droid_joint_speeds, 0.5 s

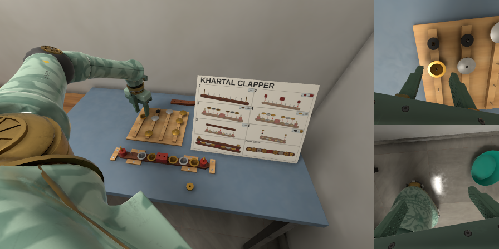R joints 34 -5 116 116 115 120 63, 47 -493 764, -1 0 -100, -72 -69 1, 110. L joints 87 74 -112 64 122 -72 23, 409 621 874, 0 1 -100, 26 -96 -1, 48. Torso joints 364. Base. Head 43 46. Camera 116 55 1402, 51 48 -72, 68 -73 0

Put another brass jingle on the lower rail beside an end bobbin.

[0.00, 0.00, 0.00, 0.00, 0.00, 0.00, 0.00, 0.00, -0.09, -0.04, 0.00, -0.06, 0.01, 0.09, -0.05, 0.57, 0.000, 0.000, 0.000, 0.000, 0.00, 0.00]
